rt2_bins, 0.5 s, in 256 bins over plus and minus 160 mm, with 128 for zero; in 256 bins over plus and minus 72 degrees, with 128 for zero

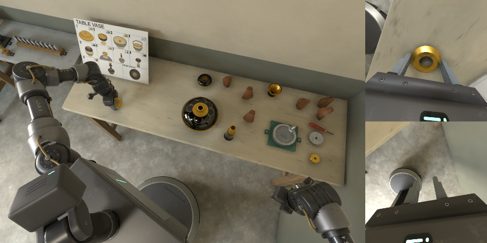R 416 -415 182, 0 0 -100, 7 -100 0, 34. L 396 526 12, 0 1 -100, 75 66 1, 73. Base. Camera 214 -144 1098, 26 24 -93, 58 -81 -5

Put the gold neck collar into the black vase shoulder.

0 128 128 128 128 128 128 176 128 128 175 128 128 128 108 128 128 128
